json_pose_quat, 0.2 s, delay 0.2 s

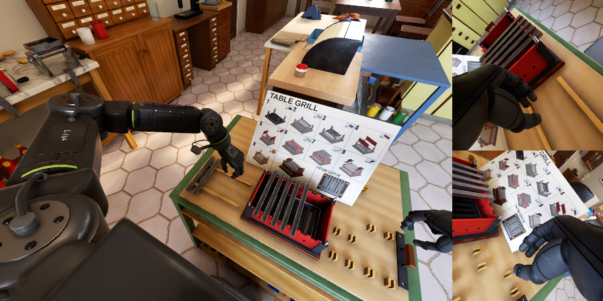R 434 -260 214, 9 6 -99, 81 58 11, 18, tips 13 24 104, 20 55 106, 6 55 106, -8 34 55, -18 33 49. L 436 202 119, 0 10 -99, 0 99 10, 16, tips 12 -25 105, 20 -54 106, 5 -53 105, -8 -34 55, -18 -33 50. Base. Head 29 49. Camera 121 38 640, 57 32 -75, 49 -87 0
{"right": {"position": [0.434, -0.260, 0.214], "rotation": [0.026, 0.457, 0.888, 0.048], "gripper": 0.018, "thumb": [0.013, 0.024, 0.104], "index": [0.020, 0.055, 0.106], "middle": [0.006, 0.055, 0.106], "ring": [-0.008, 0.034, 0.055], "little": [-0.018, 0.033, 0.049]}, "left": {"position": [0.436, 0.202, 0.119], "rotation": [0.000, 0.000, 0.999, 0.052], "gripper": 0.016, "thumb": [0.012, -0.025, 0.105], "index": [0.020, -0.054, 0.106], "middle": [0.005, -0.053, 0.105], "ring": [-0.008, -0.034, 0.055], "little": [-0.018, -0.033, 0.050]}, "base": [0.000, 0.000, 0.000], "head": [0.515, 0.850]}

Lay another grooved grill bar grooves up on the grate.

{"right": {"rotation": [0.026, 0.457, 0.888, 0.047], "middle": [0.006, 0.054, 0.105], "ring": [-0.008, 0.034, 0.054], "little": [-0.018, 0.034, 0.048]}, "left": {"position": [0.435, 0.292, 0.076], "rotation": [0.000, -0.001, 1.000, 0.002], "little": [-0.017, -0.033, 0.050]}}
